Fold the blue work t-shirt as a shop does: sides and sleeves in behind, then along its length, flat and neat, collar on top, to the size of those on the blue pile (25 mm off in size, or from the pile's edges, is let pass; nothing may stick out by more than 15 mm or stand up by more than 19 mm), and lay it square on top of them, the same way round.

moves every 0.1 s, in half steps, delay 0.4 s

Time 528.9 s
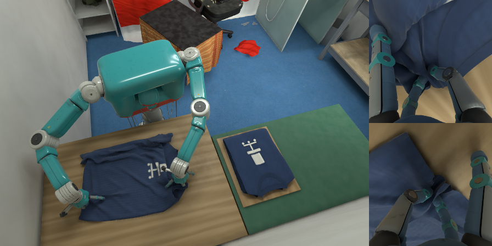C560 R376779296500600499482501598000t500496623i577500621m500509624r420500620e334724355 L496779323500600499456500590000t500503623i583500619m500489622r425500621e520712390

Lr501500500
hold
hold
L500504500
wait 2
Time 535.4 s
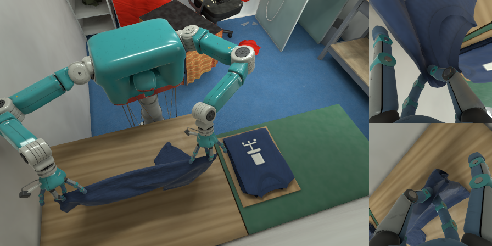C560 R388699286515583447477555580000t500496623i575500622m500509623r425500622e326670360 L528704328515586451473551582000t500503623i581500620m500489623r425500622e561651413

R508444483485500496500 L508444487485502494500
R508444483485500494500 L508442485485500496500
R507444481485500494500 L509440480483500496500
R507444479485500496500 L509440480483500494500e495478505
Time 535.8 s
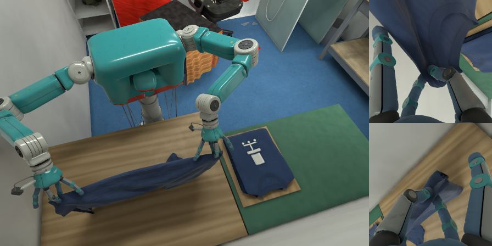C560 R390689283518577438478564573000t500496623i575500622m500509623r425500622e326668360 L531693326517579442477561576000t500502623i581500620m500489623r425500622e563647416

R509446478485500496500 L509440478483500494500e492478503
R509448478485500496500 L511442476483500494500
R509448476483500496500 L513444476485500496500
R508452474485500494500 L512446474485500496500
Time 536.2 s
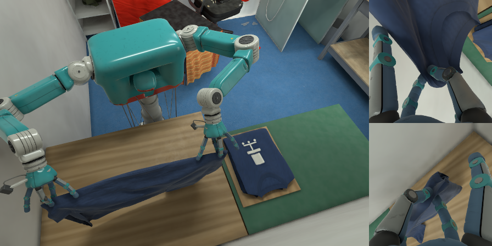C560 R392677278521569430481573566000t500496623i575500622m500509623r425500622e328667358 L533681322520571433480570568000t500502623i581500620m500488623r425500622e563644418

R508456474485500494500 L512448472483500494500
R508458473485500496500 L512454470483500494500
R512464470485500496500 L512458470483500494500
R511468468485500496500 L513462468485500496500
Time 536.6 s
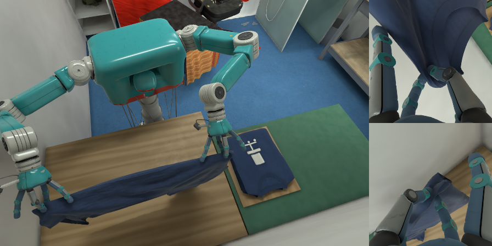C560 R394667272523560423483580557000t500496623i575500622m500509623r425500622e331666355 L536669316522562425482578560000t500502623i581500620m500488623r425500622e562640418

R511470466485500496500 L513468466485500496500
R509474464485500496500 L511470464485500496500
R509478466487500496500 L509474464487500496500
R509480468490500498500 L509478466489500496500
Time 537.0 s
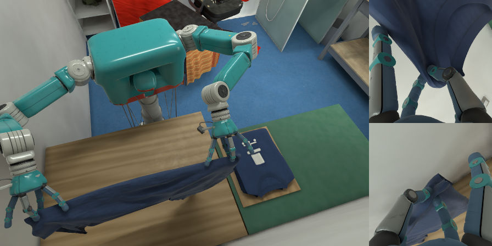C560 R396658265525551417486586549000t500496623i575500622m500509623r425500622e335666352 L539659309524552418485586550000t500502622i581500620m500488623r425500622e560639417

R508482473491500497500 L509482468489500496500m500542458
R508484474491500497500 L508484471490500498500
R507486477491500497500 L504486475492500499500t500471473
R505490481494500499500 L503488481494500499500
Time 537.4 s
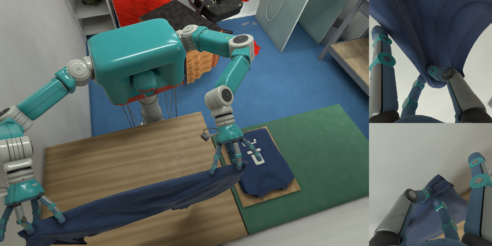C560 R399654257526542413488591540000t500496623i575500622m500508623r425500622e340667348 L542654300526543413488590541000t500502622i581500620m500488623r425500622e556640413

R502490488494500499500 L504490485493502497500
R503492491 L504492489
R501494494498500498500 L503492493496500499500
R501494496 L499494496
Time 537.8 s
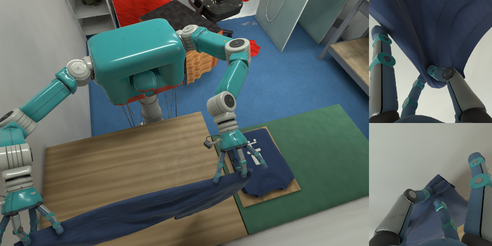C560 R400651251527537411490593535000t500496623i575500622m500508623r425500622e344668346 L544651294527537411489593535000t500502622i581500620m500488623r425500622e553641409

hold
L498496502
hold
hold
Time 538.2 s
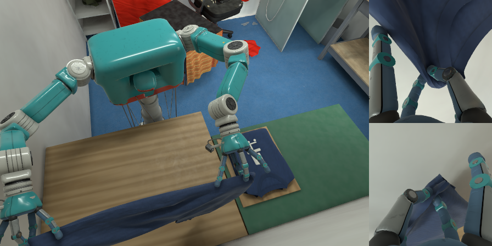C560 R401650248527534410490594533000t500496623i575500622m500508623r425500622e346668345 L545650291527534410491594533000t500502622i582500620m500488623r425500622e551642408

hold
hold
R497496505 L499494504
hold
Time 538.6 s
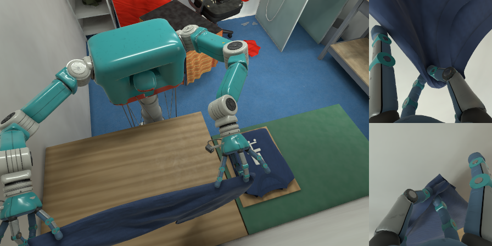C560 R401650248527534410490594533000t500496623i575500622m500508623r425500622e347668344 L545650291527534410491594533000t500502622i582500620m500488623r425500622e551642408

hold
R498496502
hold
hold
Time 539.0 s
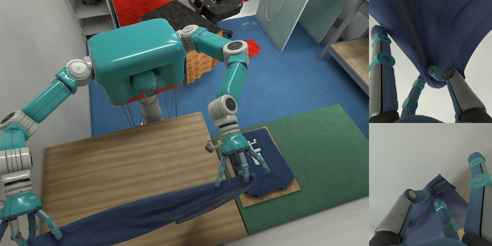C560 R401650248527534410490594533000t500496623i575500622m500508623r425500622e346668344 L544650291526534410491594533000t500502622i582500620m500488623r425500622e551642408

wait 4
R500496500 L502496500
R503496495498500500500 L506496497
R507498491 L509498493498500500500
R508498489496500499500 L513498490496500499500
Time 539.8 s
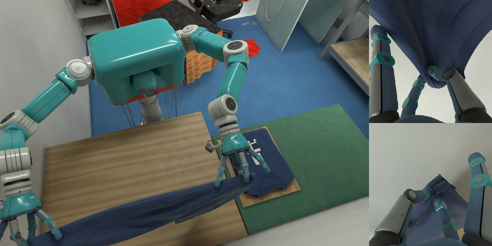C560 R401650248527534410490594533000t500496623i575500622m500508623r425500622e346668344 L544650291527534410491594533000t500502622i582500619m500488623r425500622e551642408

R510496488 L515498490496498499500
R508496487496500499500 L517496489496498499500
R508496487496500499500 L514496488496500499500
R508498487496500499500 L514498488
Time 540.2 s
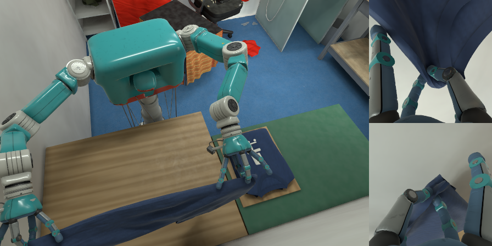C560 R402650247527534410490594532000t500496623i575500622m500508623r425500622e348668344 L546650289526533409491594532000t500502622i582500619m500488623r425500622e550643407

R507498491 L511498492498500500500
R503498495498502500500 L508496497
R500498502 L502498502
R497500509 L499502508
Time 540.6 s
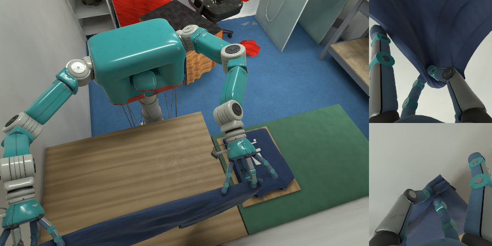C560 R405650243527530409491595529000t500496623i575500622m500508623r425500622e352669342 L550650286527530409491595529000t500502622i583500619m500488623r425500622e548645405

R494506513502500500500 L496508515502500500500
R493514519504500501500 L495512519504500499500
R492520526504500501500 L494518525504500501500
R490524530506500501500 L493524531507500503500
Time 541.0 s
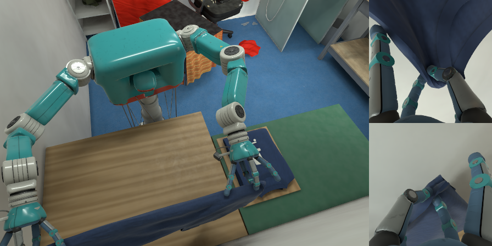C560 R405651242526530408492596528000t500496623i575500622m500508623r425500622e353669342 L551651285527530409491595529000t500502622i583500619m500488623r425500622e548646405

R489526534506500501500 L491526536506500501500
R488526538506500501500 L490528538506500501500
R488526540506500501500 L488526540507500503500
R488526540506500501500 L488526540507500503500
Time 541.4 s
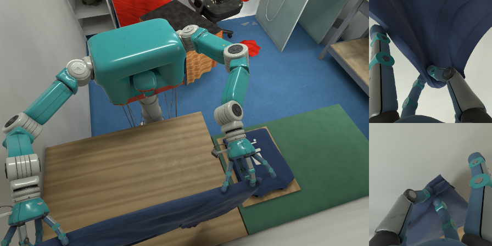C560 R404655246526533409491595531000t500496623i575500622m500508623r425500622e349671343 L550655289527533410490594532000t500502622i583500619m500488623r425500622e552646407

R490526538507500503500 L490526540506500501500
R489526536507500503500 L490528538506500501500
R487528536506500501500 L490528538507500503500
R487530536508500501500 L490530538509500503500
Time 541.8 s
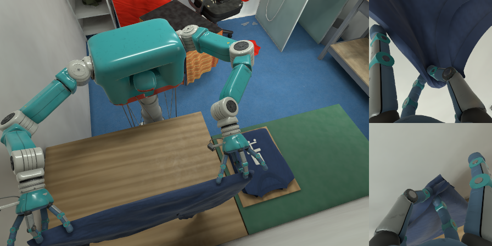C560 R401662254526537411490593536000t500496623i575500622m500508623r425500622e342673347 L547662297526538411489593536000t500502622i583500619m500488623r425500622e558646412

R489530536509500503500 L489530536508500501500
R489530536509500503500 L489530536508500501500
R489530536508500501500 L489530536509500503500
R489530536506500501500 L489528536507500503500
